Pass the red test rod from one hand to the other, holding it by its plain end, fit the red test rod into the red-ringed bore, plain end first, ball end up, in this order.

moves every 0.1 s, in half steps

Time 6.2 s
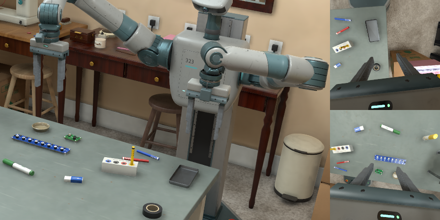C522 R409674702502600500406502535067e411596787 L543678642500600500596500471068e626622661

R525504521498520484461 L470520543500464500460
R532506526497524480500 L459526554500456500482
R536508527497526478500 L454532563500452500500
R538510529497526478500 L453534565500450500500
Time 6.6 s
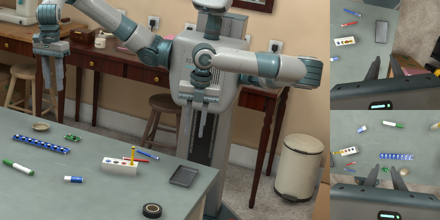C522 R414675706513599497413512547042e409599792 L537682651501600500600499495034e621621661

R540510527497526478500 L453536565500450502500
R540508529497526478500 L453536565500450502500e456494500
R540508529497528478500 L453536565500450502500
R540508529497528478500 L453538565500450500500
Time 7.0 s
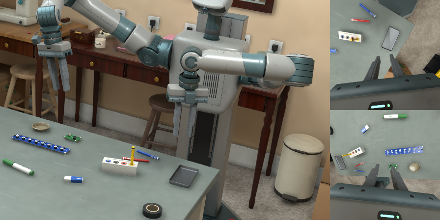C522 R420677711524597492423524560042e406603800 L528688662500600500597500524034e614620661

R538508529497528478500 L453538565500450502500
R538508529497526478500 L453542565500450502500
R540508527497526478500 L455544565500450502500
R540508527497526478500 L454544563500450502500
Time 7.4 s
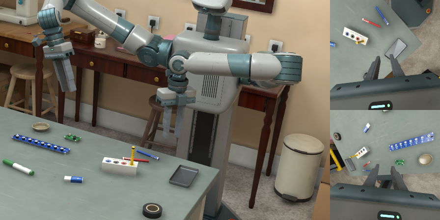C522 R426679715534593486437533570042e403609809 L520696672500600500586500551034e605620661

R538508527497526478500 L454546563500452500500
R536508527497526478500 L456546561500452500500e434502507
R536508529497526478500 L456548561500450500500e434504507
R538506527497526478500 L458552559500450502500e437506509
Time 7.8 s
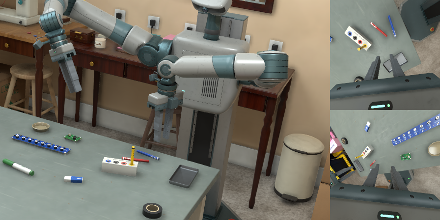C522 R431681719541589479451541577042e400617818 L513703681501600499571500570034e595620663

R538506527497526478500 L459554556500450502500
R538506527497526478500 L461558554500450502500
R536506527497526478500 L463562552500450502500
R534506527497526478500e481648539 L466562545500454502500
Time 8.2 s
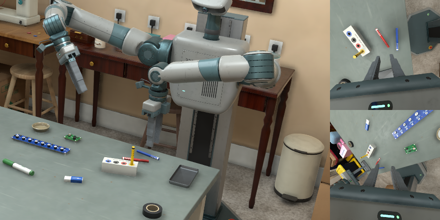C522 R437682724549582469471548583042e397632828 L506714691500600500545500590034e584622664

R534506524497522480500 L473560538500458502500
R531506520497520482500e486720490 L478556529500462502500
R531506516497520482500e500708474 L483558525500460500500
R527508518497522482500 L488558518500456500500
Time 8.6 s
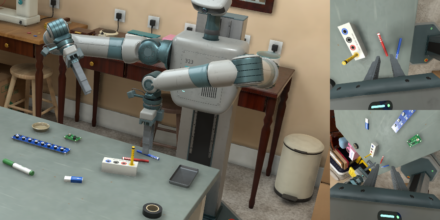C522 R442683726553575461487552584042e395666828 L502724696500600500523500597034e576626665

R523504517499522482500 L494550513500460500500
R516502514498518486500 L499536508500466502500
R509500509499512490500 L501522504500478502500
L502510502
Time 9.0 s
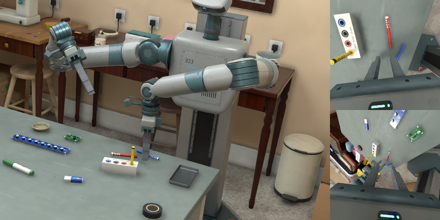C522 R445684728555571455500554584042e398684827 L501730697500600500504500600034e573629666

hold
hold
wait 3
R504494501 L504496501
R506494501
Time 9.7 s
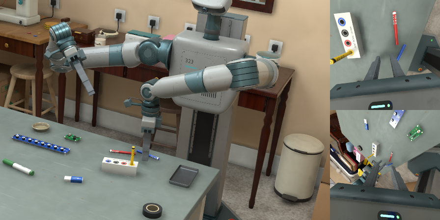C522 R444684728555570455500554584042e398685827 L501730697500600500504500600034e573630666

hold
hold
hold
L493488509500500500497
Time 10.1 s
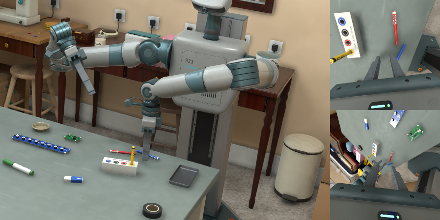C522 R445684728555570455500554584042e398684827 L501730697500600500504500600034e573630666

L482480519
L464476533
L450482547e439494529
L441496555e426502535
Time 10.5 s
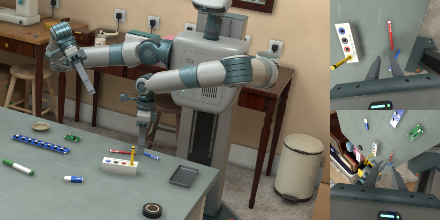C522 R445684728555570455500554584042e398684827 L495727703500600500503500600031e568628668

L439510555e422510537
L452526543
L470536529
L486534516
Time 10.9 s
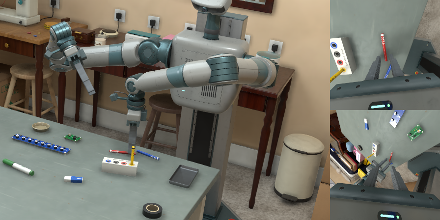C522 R445684728555570455500554584042e398684827 L487732709500600500504500600031e557630673

L497526507
hold
L502506502
hold
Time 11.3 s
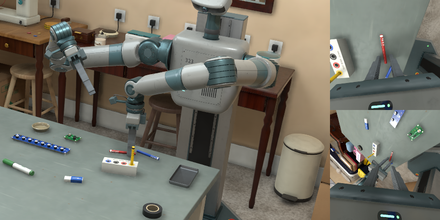C522 R445684728555570455500554584042e398684827 L487734710500600500503500600031e556633673

L502500502500500500469
R502498502
hold
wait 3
R506498499 L502490502
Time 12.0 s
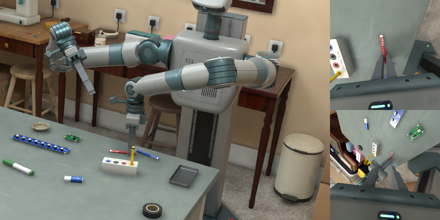C522 R445684729555570455500554584042e398685827 L487734710500600500503500600009e556633673

R508498497 L502480500500502502500
R515496490 L502460498503508510500
R520494485 L503444493507514519500
R529492478 L504432487510522527500
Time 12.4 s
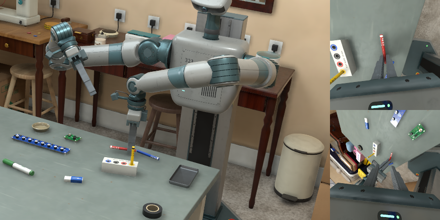C522 R446684727555570455500553584042e398682827 L487729709496600502507499600009e560630672

R537492473 L506430483512526531500
R536492471 L506438483510524529500
R533494475e489428495 L506452483510520525500
R527496478500502500500e492492473 L504460485507516521500
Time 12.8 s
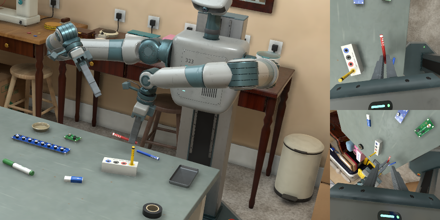C522 R451683723555571455500553585042e395670827 L487720707482598508520495598009e574630665

R527496478e498558430 L506462483507516519500
R540492466e499590395 L507458477509518521500
R552490454e499572381 L508452471512520525500
R563488445e501548377 L509446464512524531500
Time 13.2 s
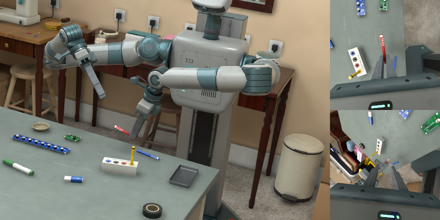C522 R457682717555571455501553585042e395680814 L488713703470594516532493595009e585632661

R569488442e505536376 L512442458513526535500
R570488440 L514442454513528537500
R572488439 L513444450513528537500
R569488442 L511450450513530537500
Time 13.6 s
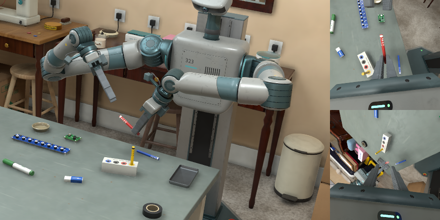C522 R468681707554571455501553585042e396685793 L489703695456585529547494588009e602641656

R561488447 L512456454513530537500
R549490459 L509466462511526533500
R536492471 L508476473510520527500
R522496485 L506484485506514517500
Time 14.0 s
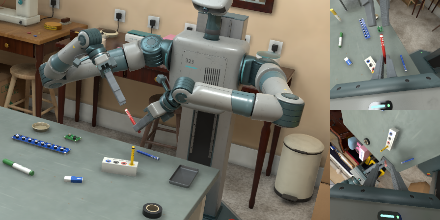C522 R476679699554571455501553585042e398686778 L491698689448575541560498580009e611653655

R511498494 L503492493
hold
hold
hold
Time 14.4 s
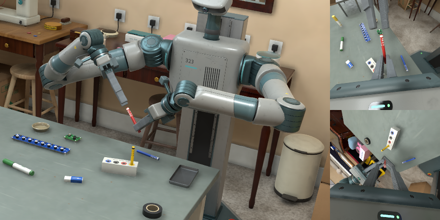C522 R478679698554571455501553585042e399687776 L491697687446571545564500577009e612656655

R513510492
R524524484
R533536477
R535538475500500500488
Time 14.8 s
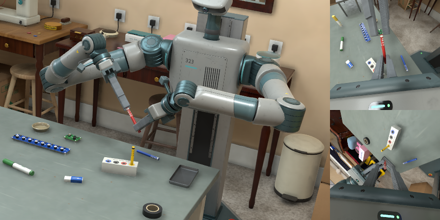C522 R481683695554571455501553585042e400689774 L491697687446571545563500577009e612656655

R529532480
R522522487
R513512492
hold
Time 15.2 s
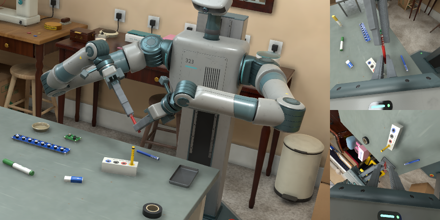C522 R484687693555571455501553585030e402692771 L491697687446571545563500577009e612656655

hold
R502498502498500500470
hold
hold
